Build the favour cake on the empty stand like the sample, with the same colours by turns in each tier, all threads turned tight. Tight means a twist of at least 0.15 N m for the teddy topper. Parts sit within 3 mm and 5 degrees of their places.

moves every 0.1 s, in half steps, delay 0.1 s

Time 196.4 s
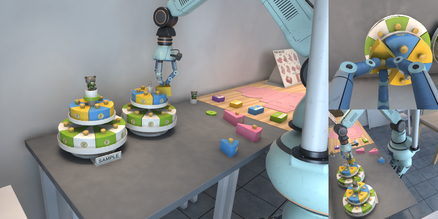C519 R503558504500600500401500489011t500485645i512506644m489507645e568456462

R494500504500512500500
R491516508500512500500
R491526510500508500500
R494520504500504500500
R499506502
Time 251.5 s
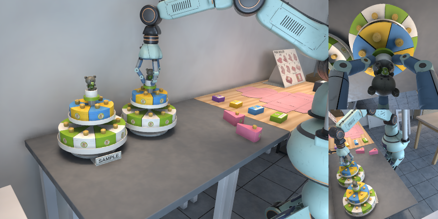C519 R489557501500600500600500493035t500475647i523513647m478513646e571479479

hold
Rt500497500i502501500
R500500500500482500500t500498500m498501500
R500500500500438500500
R500500500500400500500
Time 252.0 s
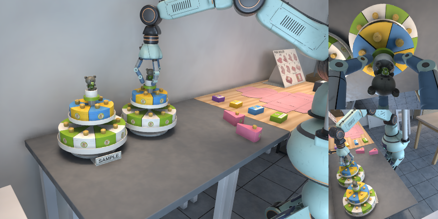C519 R489557501500600500600500499045t500470646i527515647m474515646e572479479

R500500500500386500500
R500500500497384501500
R500500500497382501500
R500500500500384500500
R500500500500384500500
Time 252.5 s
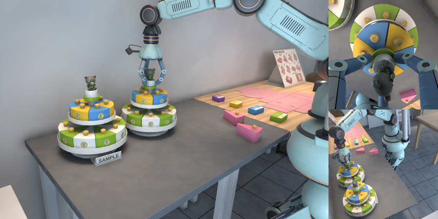C519 R489557501500600500553500585046t500469647i527515646m473516646e572479479

R500500500500384500500
R500500500500382500500
R500500500498384499500
R500500500498386499500
R500500500497384501500
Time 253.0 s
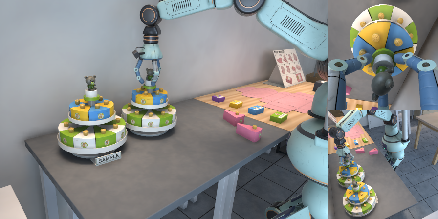C519 R489557501500600500448500585046t500469647i527515646m473516646e571479479

R500498500499384502500
R500500500500384500500
R500500500500382500500
R500502500500384500500
R500500500500386500500
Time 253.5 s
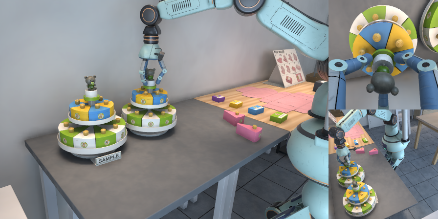C519 R489557501500600500400500492046t500469647i527515646m473516646e572478479

R500500500500384500500t500502500i498499500m501499500
R500500500498382499500t500505498i494496498m506496498
R500500500498398499500t500505500i496498500m503498500
R500500500500432500500t500504500i496498500m503498500
R500498500500466500500t500498501i498499501m502499501
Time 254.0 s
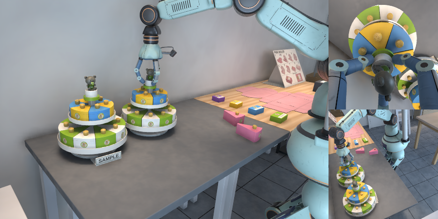C519 R489558501500600500458500409038t500472646i523513646m477514645e571479479

R500500500500486500500i497498501m503498501
Ri496498500m499501500
R500500500t500506499i495497498m505498498
Rt500513496i487493493m512493494
R500500500500512500500t500518493i480488489m520489490
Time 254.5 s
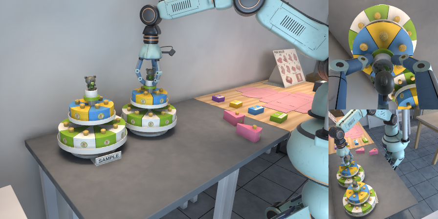C519 R489557501500600500473500404037t500471647i521512647m477513646e571479479

R500500500500556500500t500514494i482490490m518490491
R500498500502598501500i483490491m517491492
R500498500502614501500t500514494i482489490m518490491
R500498500500616500500t500515494i480488489m520489490
R500498500500618500500
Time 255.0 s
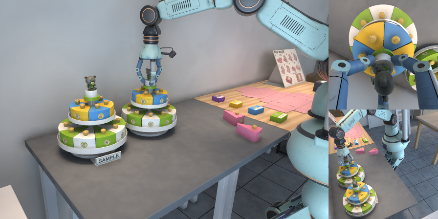C519 R489558501500600500422500437032t500475646i520512646m479512645e572478479

R500498500500618500500
R501498498500618500500
R501498498500612500500
R501498498500588500500
R501498498500562500500
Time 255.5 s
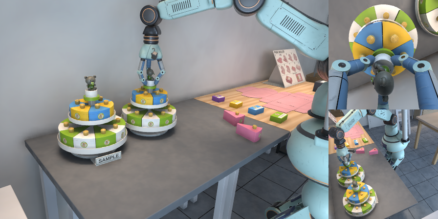C519 R489558502500600500409500541032t500475646i520512646m479512645e572479479

R501498498501554498500
R501498498501550498500
R499498497500548500500
R499498497500550500500
R499498497500550500500
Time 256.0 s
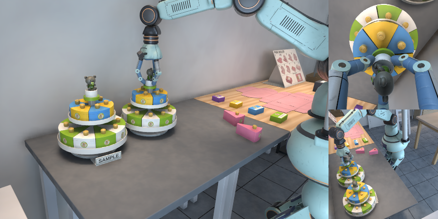C519 R489558502500600500442500582032t500475646i520512646m479512646e571479479

R499498497500550500500
R499498497500550500500i479489489m520490490
R499498497502550501500
R499498497502550501500
R499498497500548500500i479491489m519488490
